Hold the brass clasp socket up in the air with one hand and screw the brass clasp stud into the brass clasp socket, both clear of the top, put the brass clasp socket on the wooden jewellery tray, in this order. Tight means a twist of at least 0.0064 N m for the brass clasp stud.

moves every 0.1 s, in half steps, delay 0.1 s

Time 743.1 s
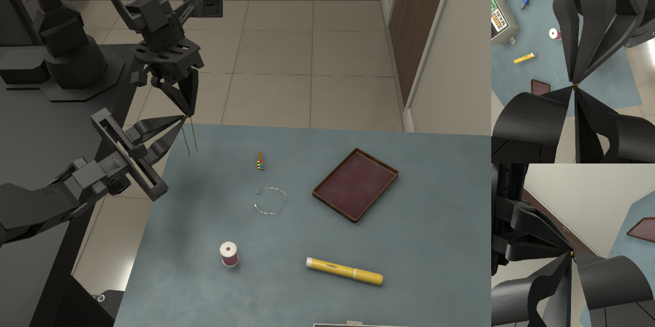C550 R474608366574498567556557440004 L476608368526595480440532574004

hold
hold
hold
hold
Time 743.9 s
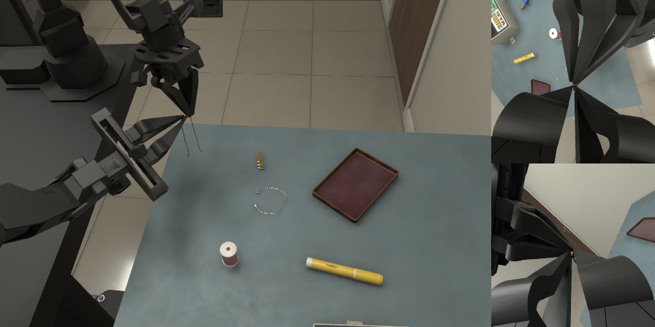C550 R474608366574498567556557440004 L476608368526595480440532574004

hold
hold
hold
hold
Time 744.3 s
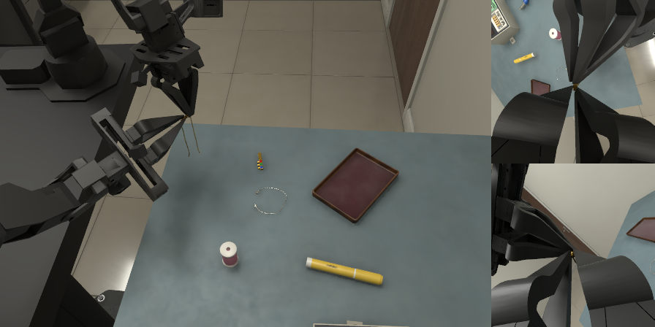C550 R474608366574498567556557440004 L476608368526595480440532574004

hold
hold
hold
hold
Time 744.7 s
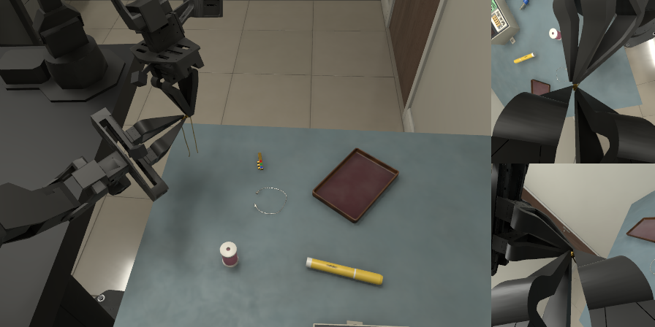C550 R474608366574498567556557440004 L476608368526595480440532574004

hold
hold
hold
hold
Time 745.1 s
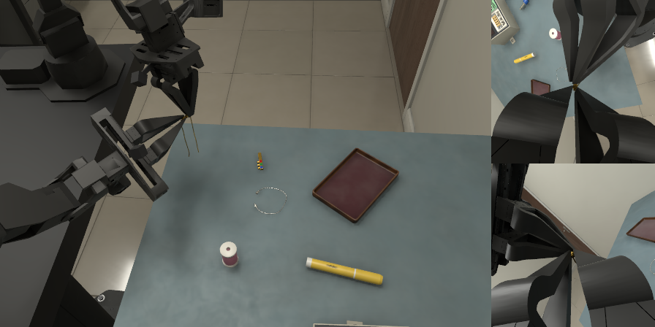C550 R474608366574498567556557440004 L476608368526595480440532574004

R499460498542498528500
R499460496579496561500
R499458496607496587500
R499458496614496595500
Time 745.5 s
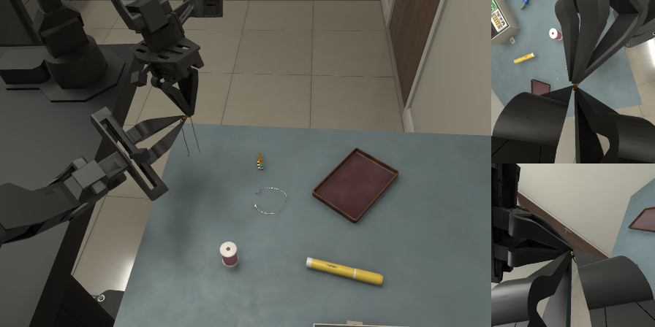C550 R474608366574498567547573450004 L476608368526595480440532574004

R499456496617496596500
R499456496620494598500
R499454496620494598500
R501454496620494598500
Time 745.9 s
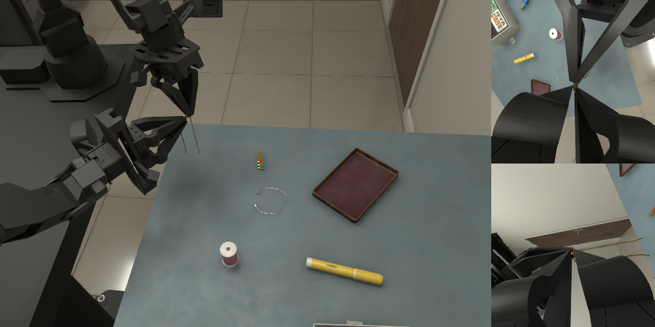C550 R474608366574498567488598516004 L476608368526595480440532574004

R500454494618494598500
R500454494618494598500
R500454494618494598500
R500456494618496598500
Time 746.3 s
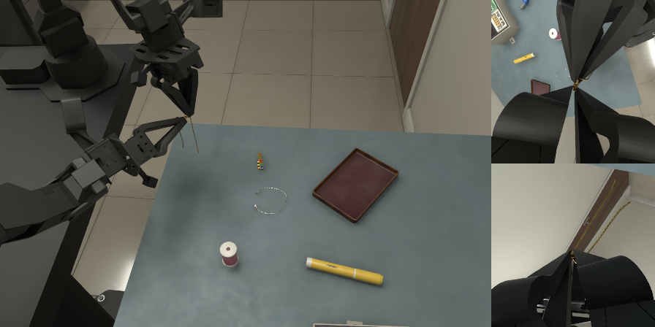C550 R474608366574498567446558561004 L476608368525595480440532574004

R500456494618496598500
R500456494620496598500
R500456494620494598500
R502458493620494598500
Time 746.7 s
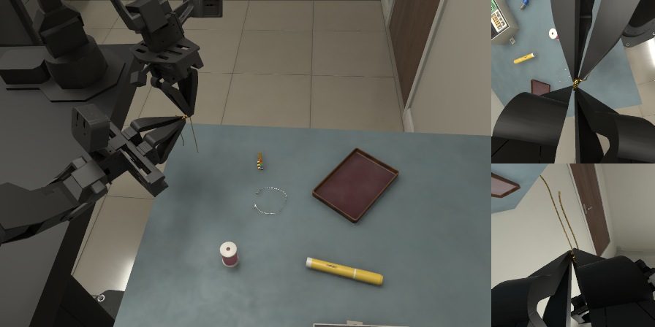C550 R474608366574498567435476572004 L476608368525595480440532574004

R502458495620494598500
R501458496617494596500
R501460496617496596500
R501460496617496596500
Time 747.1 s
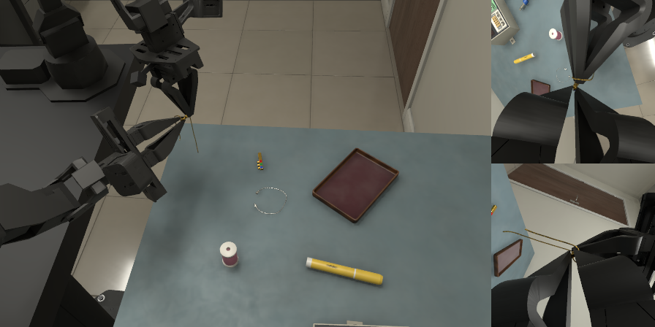C550 R475608366574498567469410531004 L476608368525595480440532574004

R501460496618496598500 L499472498
R501460496620496598500
R501460497620494598500
R501460497619494596500
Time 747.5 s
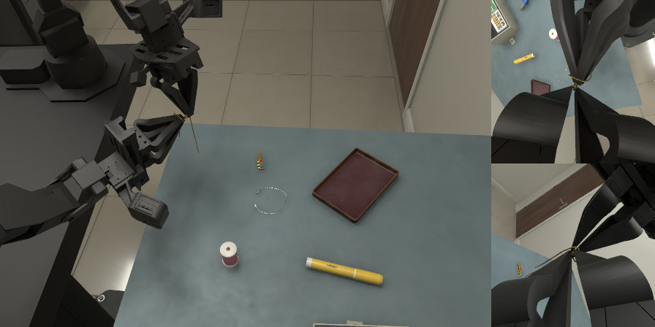C550 R474608366574498567525408469004 L476608368525595480440532574004

R499460498619494596500
R499460498617496596500
R499460498617496596500
R499460498613496591500
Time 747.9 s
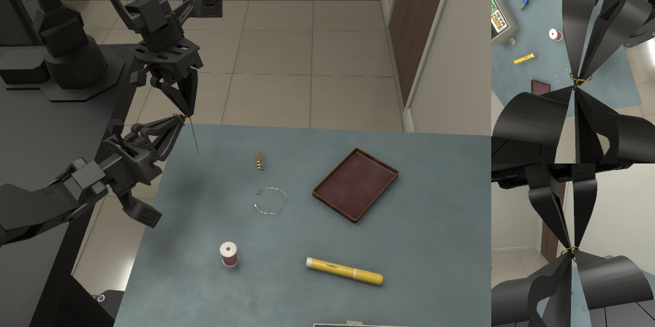C550 R474608366574498567564471429004 L476608368525595480440532574004

R501460497585498565500
R501460497
hold
hold
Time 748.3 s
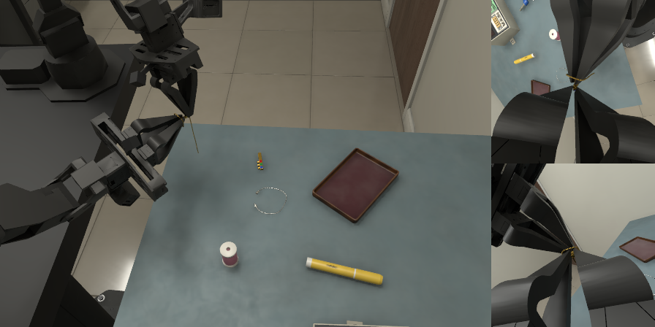C550 R474608366574498567563534431004 L476608368525595480441532574004

hold
hold
hold
R501460497508500497510
R501460497508500497509
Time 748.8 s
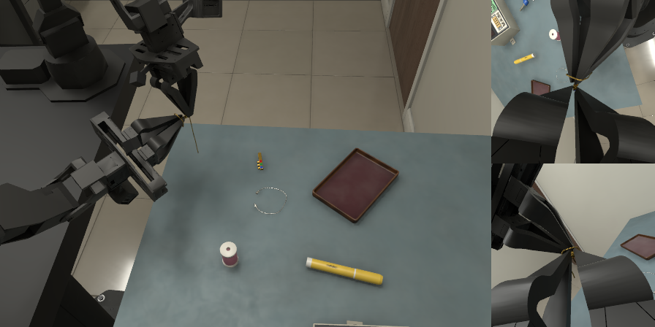C550 R474608366574498567563536431005 L476608368525595480441532574004

hold
R501460497485502476500
R501460497451504445500
R501458497417504417500
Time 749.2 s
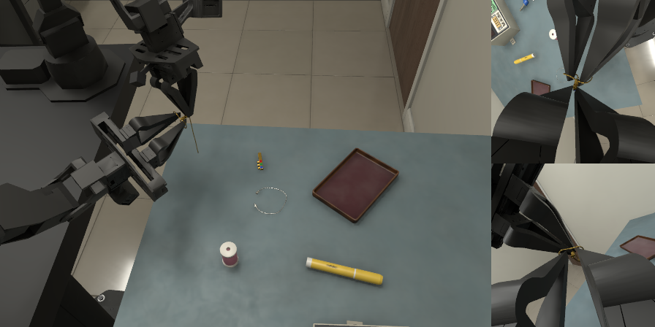C550 R474608366574498567564529429013 L476608368525595480441532574004

R501458497401506401500
R501458497395506397500
R501458497395506397500
R503458497395506397500
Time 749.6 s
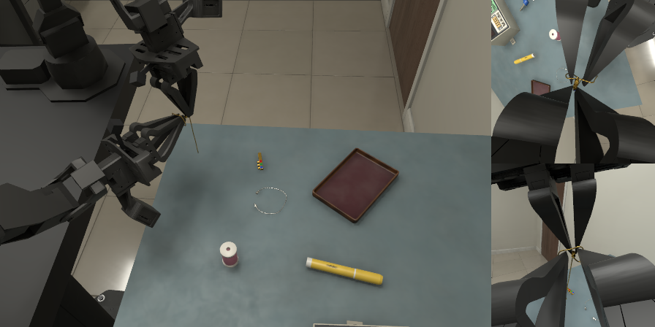C550 R474608366574498567558453434013 L476608368525595480441532574004

R503456497395506395500
R503456497395506395500
R501454497395506395500
R501454497393506396500
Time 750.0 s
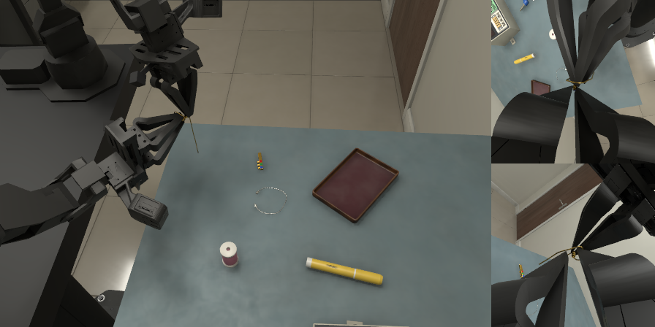C550 R474608365574498567514403482013 L476607368525595480441532574004

R501454497393506396500
R501452497393506396500
R500452500395504395500
R498450501395504395500
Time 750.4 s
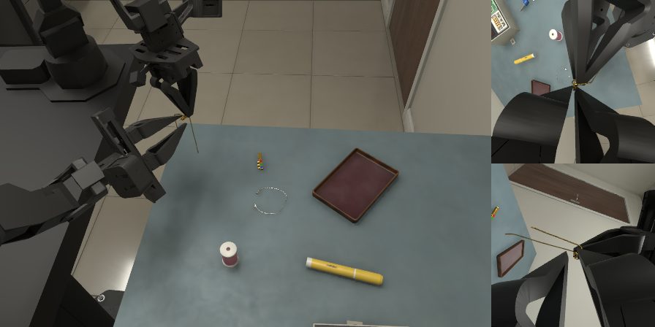C550 R475608365575499567459420544013 L476607368525595480441532574004

R498450501395504395500
R498452501395504395500
R497452499395506395500
R497452499395506395500
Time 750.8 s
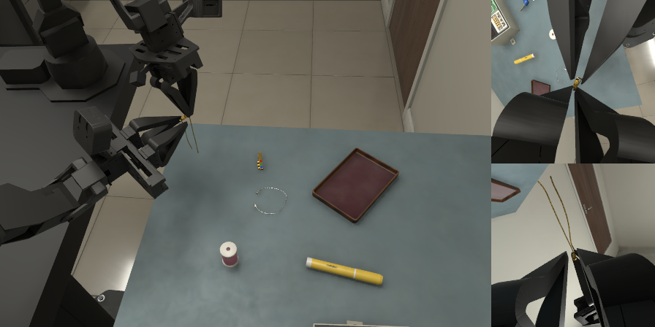C550 R474608366574499567433493574013 L476607368525595480441532574004

R498452501395504395500
R496452501397504395500
R496452501397504395500
R496454501395504395500
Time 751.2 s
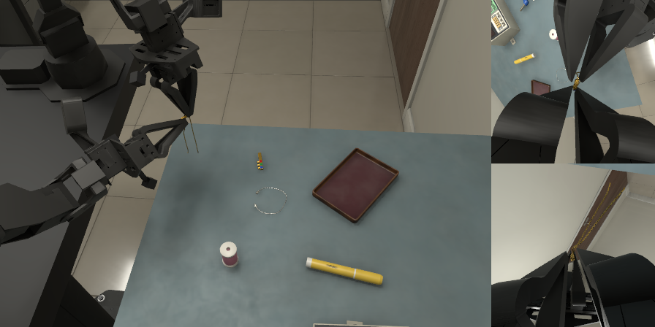C550 R474608366574499567454571553013 L476607368525595480441532574004

R498454501395506395500
R496456501395506395500
R496456501395506395500
R496456501397504395500
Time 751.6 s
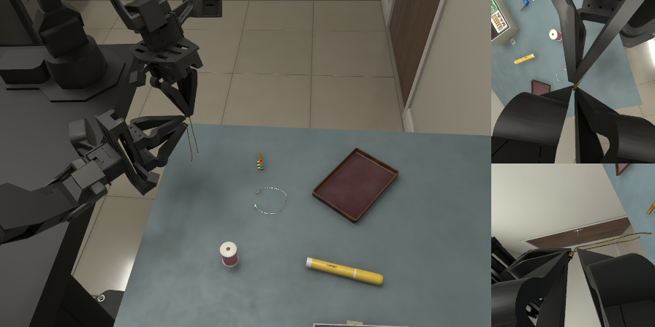C550 R474608366574499567507600494013 L476607368525595480441532574004

R498456501397504395500
R498458501419504414500
R499458498451504445500
hold
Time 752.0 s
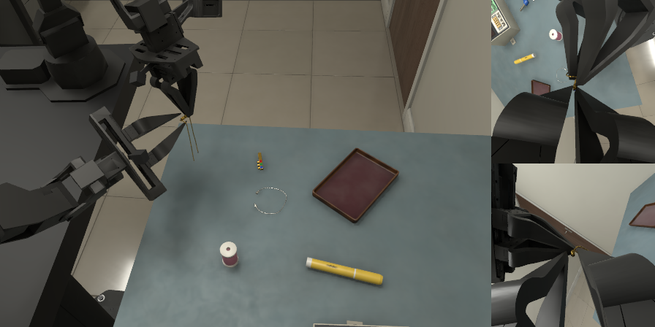C550 R474608366574498567552565444013 L476607368525595480441532574004

hold
hold
hold
hold
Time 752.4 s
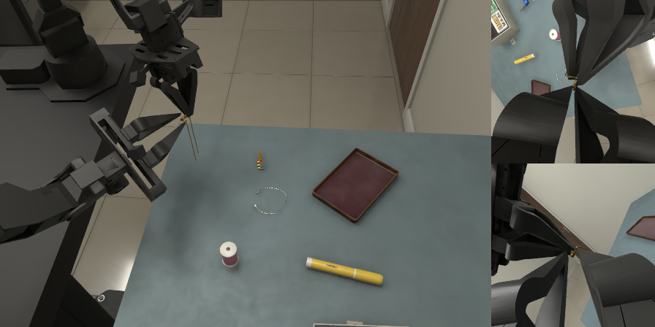C550 R474608366575498567555558440013 L476607368525595480441532574004

hold
hold
hold
hold
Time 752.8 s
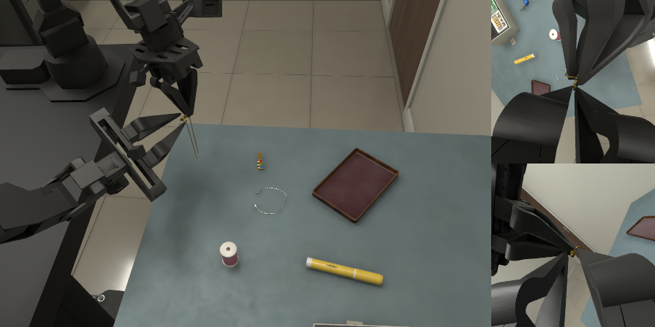C550 R474608366575498567555558440013 L476607368525595480441532574004

hold
hold
hold
hold
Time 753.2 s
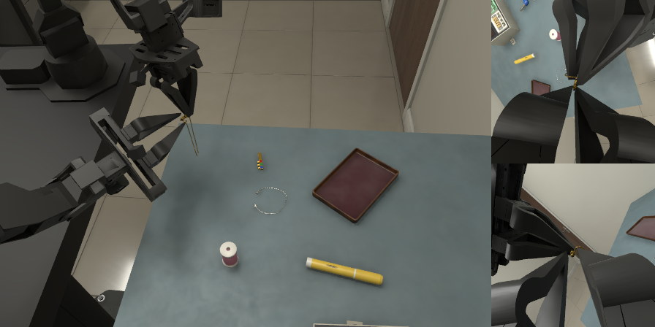C550 R474608366575498567555558440013 L476607368525595480441532574004

hold
hold
hold
hold
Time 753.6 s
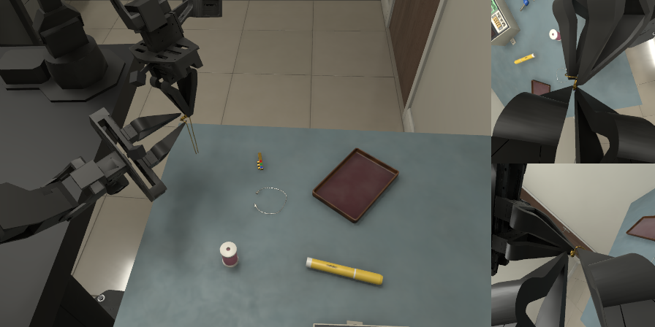C550 R474608366575498567555558440013 L476607368525595480441532574004

hold
hold
hold
hold
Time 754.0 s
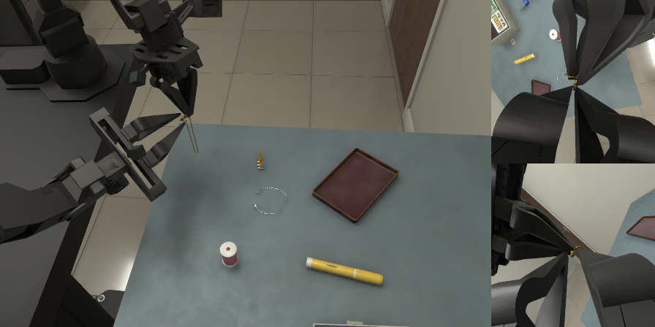C550 R474608366575498567555558440013 L476607368525595480441532574004

hold
hold
hold
hold
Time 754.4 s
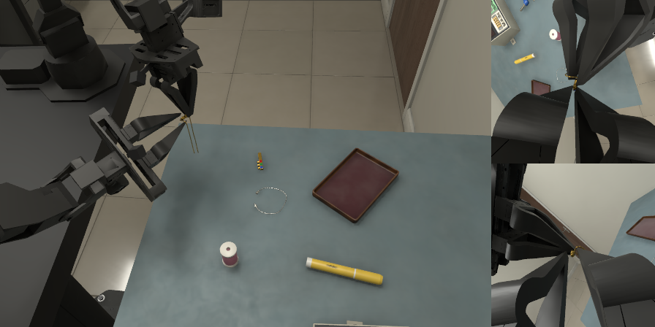C550 R474608366575498567555558440013 L476607368525595480441532574004

hold
hold
hold
hold
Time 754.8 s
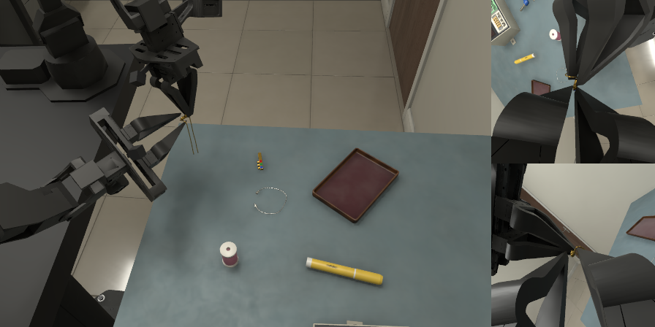C550 R474608366575498567555558440013 L476607368525595480441532574004

hold
hold
hold
hold
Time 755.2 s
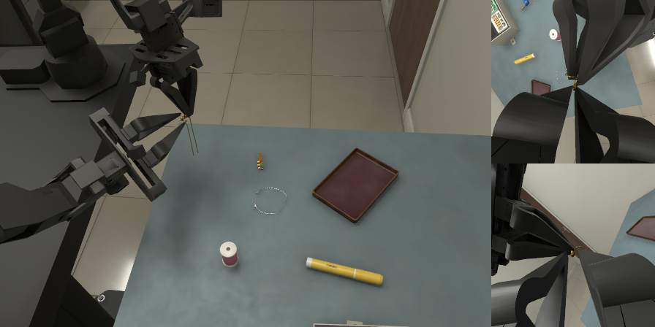C550 R474608366575498567555558440013 L476607368525595480441532574004

hold
hold
hold
hold
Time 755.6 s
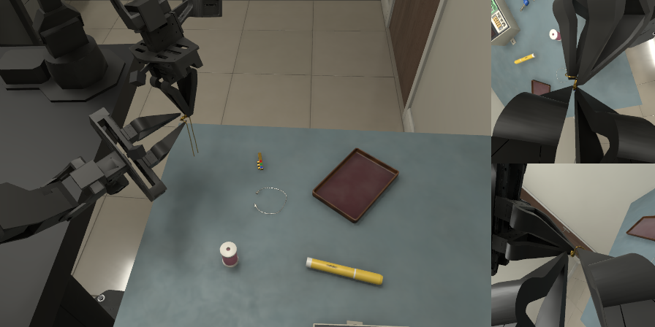C550 R474608366575498567555558440013 L476607368526595480441532574004

hold
hold
hold
hold
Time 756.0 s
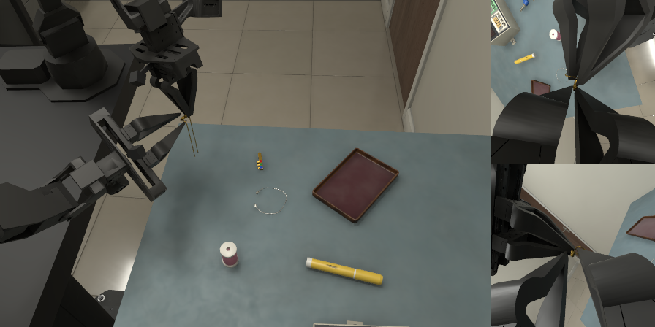C550 R474608366575498567555558440013 L476607368526595480441532574004

hold
hold
hold
hold
